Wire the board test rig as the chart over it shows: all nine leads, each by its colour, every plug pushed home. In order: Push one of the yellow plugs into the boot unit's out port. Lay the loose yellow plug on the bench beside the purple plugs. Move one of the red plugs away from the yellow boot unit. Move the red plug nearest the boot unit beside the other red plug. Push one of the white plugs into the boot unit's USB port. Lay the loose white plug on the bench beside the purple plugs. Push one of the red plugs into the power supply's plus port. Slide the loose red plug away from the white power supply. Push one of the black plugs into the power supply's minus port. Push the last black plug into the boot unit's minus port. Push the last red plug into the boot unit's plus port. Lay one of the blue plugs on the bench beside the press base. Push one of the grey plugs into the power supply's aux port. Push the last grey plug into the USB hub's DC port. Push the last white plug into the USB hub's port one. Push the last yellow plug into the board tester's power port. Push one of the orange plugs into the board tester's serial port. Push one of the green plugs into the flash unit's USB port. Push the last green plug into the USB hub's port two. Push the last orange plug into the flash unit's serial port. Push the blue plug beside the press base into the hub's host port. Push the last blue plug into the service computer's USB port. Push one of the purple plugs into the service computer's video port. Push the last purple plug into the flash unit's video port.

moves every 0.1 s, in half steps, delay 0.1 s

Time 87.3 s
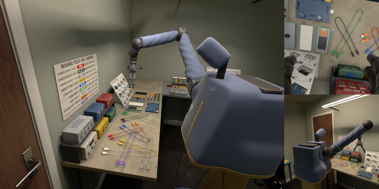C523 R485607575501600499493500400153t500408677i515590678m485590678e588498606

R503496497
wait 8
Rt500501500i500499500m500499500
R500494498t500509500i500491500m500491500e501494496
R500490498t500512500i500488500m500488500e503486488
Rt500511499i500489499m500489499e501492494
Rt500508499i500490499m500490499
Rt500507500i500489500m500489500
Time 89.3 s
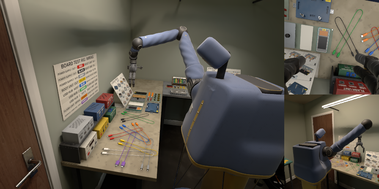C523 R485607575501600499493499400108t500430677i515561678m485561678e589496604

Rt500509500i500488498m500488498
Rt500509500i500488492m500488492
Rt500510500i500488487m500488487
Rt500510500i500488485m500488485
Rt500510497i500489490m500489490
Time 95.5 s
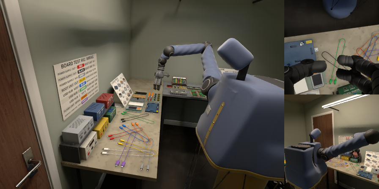C523 R542619564490597476467474409019t500479658i515520660m485520660e655526619

R494518484487506501500e504564524
R490518481487506501500e502568525
R489518479487504501500e498566524
R487518476487502501500e495562521
R486518472487502501500e493560519
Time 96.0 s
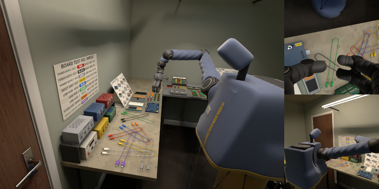C523 R539624560487593465462463415019t500479658i515520660m485520660e654544626

R485516469487502501500e490558516
R484516467487502501500e484554513
R482514465487500501500e479554511
R481512462490500500500e472550512
R479512460490500500500e469548509
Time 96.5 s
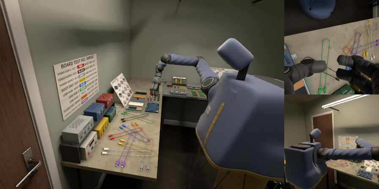C523 R535629552486588455461453421019t500479658i515520660m485520660e649562631

R480510458490498500500e471544509
R480508458490498500500e471538507
R480506456490498500500e468538504
R479504453492496500500
R479502453494496500500
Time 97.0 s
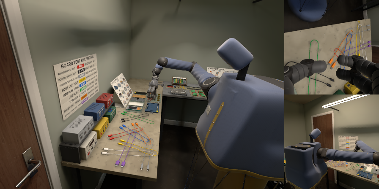C523 R528633540487583445462445426019t500479658i515520660m485520660e637576633

R481502454494496499500
R483500454494494499500
R483500454494494499500e461520500
R483498454494496499500e466510496
R483496452496494499500e458508496
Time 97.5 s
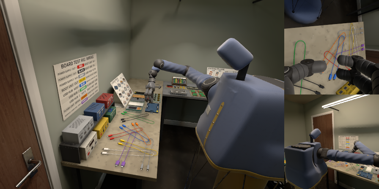C523 R522634528491580440465441427019t500479658i515520660m485520660e623586633

R485496453496494499500
R486494457498496500500
R489496460498496500500e464508497
R491494463498494500500e464502497
R490494465499494498500e465500493
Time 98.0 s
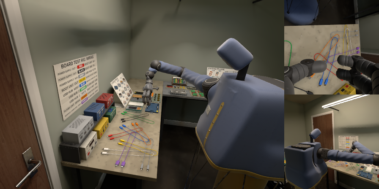C523 R518634516495578438468440427019t500479658i515520660m485520660e609589632

R492494467500496498500e467500494
R492494467500496500500e470500495
R495494470500496500500e474498496
R494492474500496500500e477500494
R496494476e480498497
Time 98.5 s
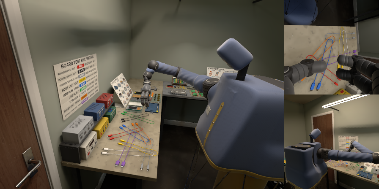C523 R515633508499578437470440426019t500479658i515520660m485520660e598589630

R497496479500498500500e484498498
R499494481502496500500e484494496
R498494485
R497494487
R501496488500498498500
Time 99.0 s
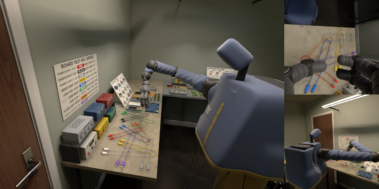C523 R514632503501579438472441424019t500479658i515520660m485520660e592588628

R502496490
hold
hold
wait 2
R500498498
R499500498
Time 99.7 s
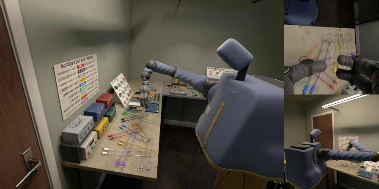C523 R513632501502579438472441424019t500479658i515520660m485520660e589588627

hold
hold
hold
R501488486514496501500
R500480475526494502500
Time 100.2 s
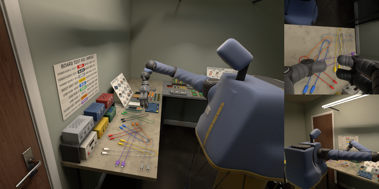C523 R513632501502579439473442423019t500479658i515520660m485520660e589588627

R496478468530494503500e406468464
R497480470530492503500m500499500e413448462
R501484480526494502500e438434468
R501486486520496501500i500499500e461432476
R501486486518496502500e470428478
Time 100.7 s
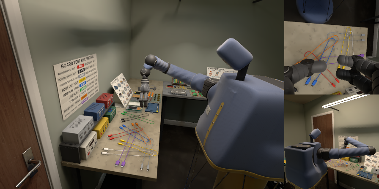C523 R512628496503592461479462410019t500479659i515520660m485520660e567577618

R501488486518498502500e471428474
R501490486518498501500e470432472
R500490485518496502500e472434470
R500490485518496502500e475432469
R501486486518498502500e475426461
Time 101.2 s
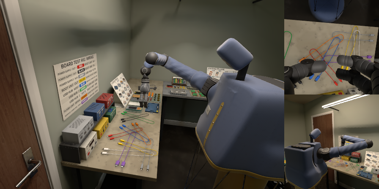C523 R512626493502597475482476405018t500479659i515519660m485519660e558557610

R501482478524498502500e465404444
R499480471530496503500e454384420
R499480471528496505500e461394418
R500486484516498502500e482444456
hold
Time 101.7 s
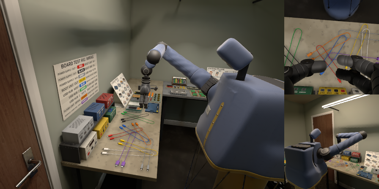C523 R511622488500600499486499401018t500479659i515519660m485519660e547529592

hold
hold
R478504499e504482493
R451512500e508460484
R431516505e510448476
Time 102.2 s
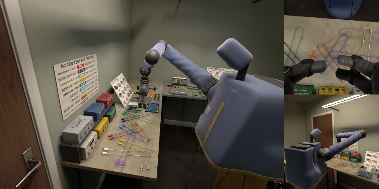C523 R507623489500600500486500401018t500479659i515519660m485519660e547525589

R421518509e508444467
R423516512e500458467
R431514512e489486479
R444512509e484506490
R460510504
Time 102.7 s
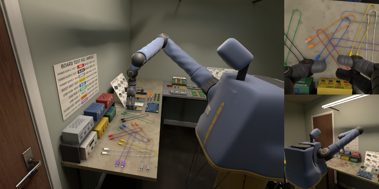C523 R487628492501600500485500401018t500479659i515519660m485519660e546513580

R482504499
R497498497
hold
hold
R498528483501502502500
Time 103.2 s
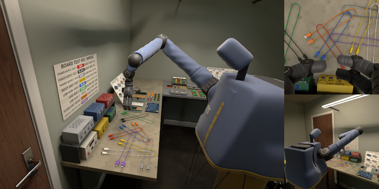C523 R483629493500600500485500401018t500479659i515519660m485519660e544514579

R496562468502506500500t500502499i500498499m500498499
R492586457500510500500t500502500i500498500m500498500e445544472
R492596451500514502500t500502499i500498499m500498499e442550469
R493600447500516502500t500505498i500497499m500497499e438558468
R493598447500516502500t500501500i500499500m500499500e437562464
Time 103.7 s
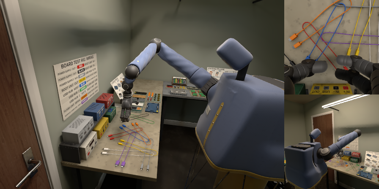C523 R481647484500600501478501402015t500480658i515518659m485518659e532522572

R491586444500514502500t500499501i500501501m500501501e442556459
R492572440498512501500e449550456
R494552443498510501500
R494532451500506502500
R497514472
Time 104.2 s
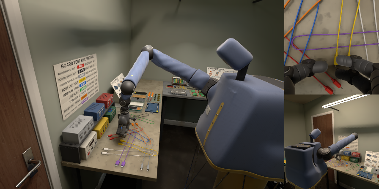C523 R478671468500600500466500406015t500481658i515518660m485518660e516535558

R500502490
hold
hold
R500518498
R499540498500498500500
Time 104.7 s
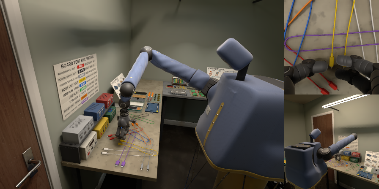C523 R477672465499600500465500406015t500481658i515518660m485518660e514537555

R498542500
R500530500500498500500e493520502
R504518501e497512503
R504510499e499510506
R502506499e499510506
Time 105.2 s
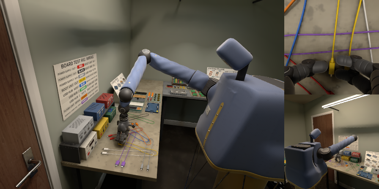C523 R477682466500600500467500406015t500481658i515518660m485518660e511543555

R502506499e498508501
R502504499
R502502499500500500500
hold
Rm500501502
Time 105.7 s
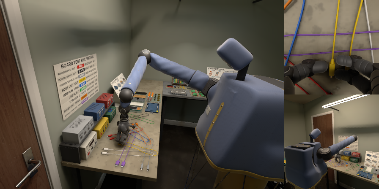C523 R477683466499600500467500406014t500481658i515518660m485517659e511544555

hold
R502498499
R502496500m500502502
R506496508
R508496517
R509496521
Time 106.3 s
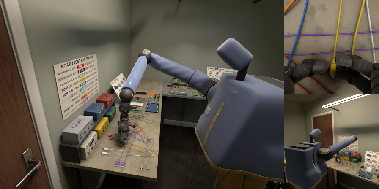C523 R477682467499600500467500406015t500481658i515518660m485518661e512544556

R510498519m500499499
R506508510
R502516500
R501512496
hold
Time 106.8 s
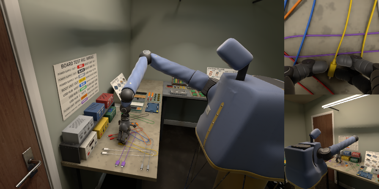C523 R479684471500600500467500406015t500481658i515518660m485517660e513545559

R502502499
Rt500500501
hold
R502502499500504500500m500501501
R503498495500520500500e498504500
R504494491500534500500t500503501i500497501m500496501
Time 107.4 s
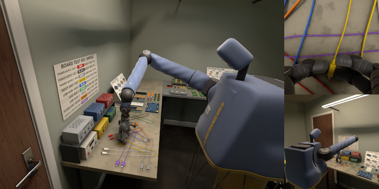C523 R479684471500600500466500406014t500481658i515518659m485517660e513545559

R504494491500524500500t500505500i500495500m500495500
R503496497500508500500i500495500m500494500
Rt500501500i500495500m500494500
R500496498t500499500i500495500m500500499
Rt500503498i500497498m500496498
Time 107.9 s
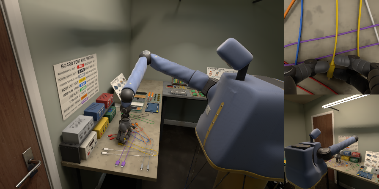C523 R479684470500600500451500413007t500484659i515514661m485513661e513546559

Rt500511494i500492495m500491495
Rt500517490i500488492m500486492
Rt500517489i500487492m500485491
Rt500516490
R502496499t500514492i500488494m500486493
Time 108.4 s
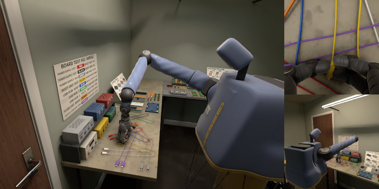C523 R479684469500600500451500413003t500486658i515511660m485512660e513546559

R502488499t500511494i500491495m500489495
R502480499
R503474497
R503470497
R502468499e508480500
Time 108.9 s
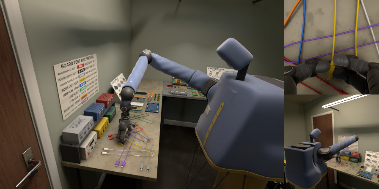C523 R479680469500600500451500413004t500486658i515511660m485512661e514544560

R500468498
R500480498
hold
hold
hold
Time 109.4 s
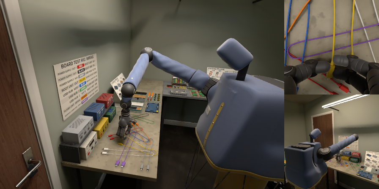C523 R479675469500600500451500413004t500486658i515511660m485512661e515540560

R502496499
R498494508500498500500
R486490532500490500500
R473488557500482500500
R466490576500472500500t500512493i500490495m500488494e530494543
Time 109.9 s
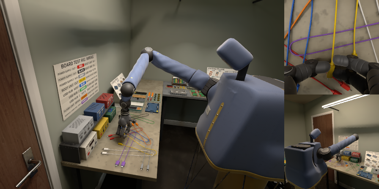C523 R478674471500600500453500412004t500486658i515511660m485512661e517540562

R460492585502462500500t500514492i500489494m500486493e532494545
R459494591502458500500t500515491i500487493m500485492e532498545
R458498586502462500500t500516490i500486492e529520550
R456502578501468502500m500484491e520534544
R456506561502478500500
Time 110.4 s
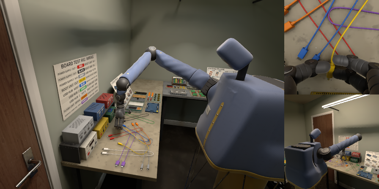C523 R467673494500600500483500401003t500486658i515511660m485512661e526540575

R458512535502490500500
R466512512i500487493m500485492
R483504502t500514492i500489494m500486493
Rt500513493i500490495m500488494
Rt500512493i500491495
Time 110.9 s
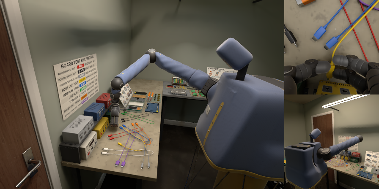C523 R456676506500600500496500400003t500486658i515511660m485512661e525544577

hold
hold
R486500499500494500500
R471500499500488500500
R471502499
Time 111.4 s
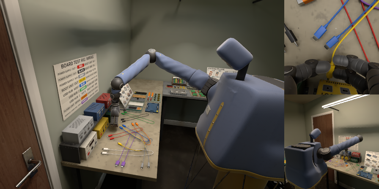C523 R456676506500600500497500400003t500486658i515511660m485512661e525544576

R479502501
R485504500
R489504501
R494502500
R494500499
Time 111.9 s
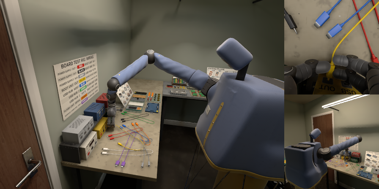C523 R449678507500600500502500400003t500486658i515511660m485512661e522545574

R494500499
R494498499
R494496499
R494494500t500514492i500489494m500486493
Rt500515491i500488493m500485492e497500495
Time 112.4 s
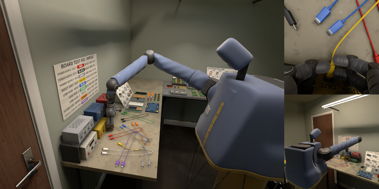C523 R447679507500600500501500400003t500486658i515511660m485512661e521546573

Rt500517489i500486492m500484490
Rm500483490
hold
hold
R496494499500500502500
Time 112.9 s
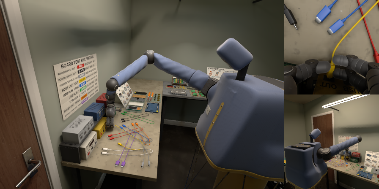C523 R447679507500600500502500400003t500487658i515511660m485512661e521546572

R492494498
R490494500501500504500
R487494501
R485492500
R488494499
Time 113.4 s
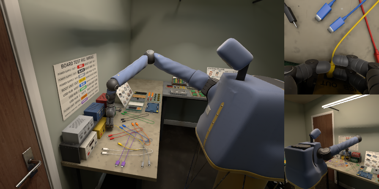C523 R446679507498600500502500400003t500487659i515511660m485512661e521546573

hold
hold
R498494500
R502496499
R505496497
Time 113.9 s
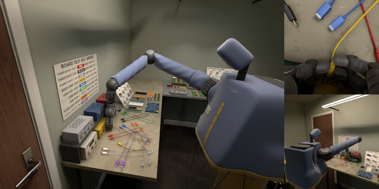C523 R445679507498600500501500400003t500487659i515511660m485512661e521546573

hold
hold
Rt500514491i500488494m500486492
Rt500512493i500490495m500488493
R504494499t500514492i500489494m500486492
Rt500516490i500487493m500485491
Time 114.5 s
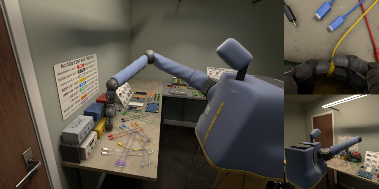C523 R445679507498600500501500400003t500486659i515511660m485512661e522546573

Rt500517489i500486492m500483490
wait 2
R502494499
Rm500484490
Rt500512492i500491495m500489493
Rt500502497i500500498m500498496
Rt500495500i500507500m500505498
Rt500494500i500508500m500506498
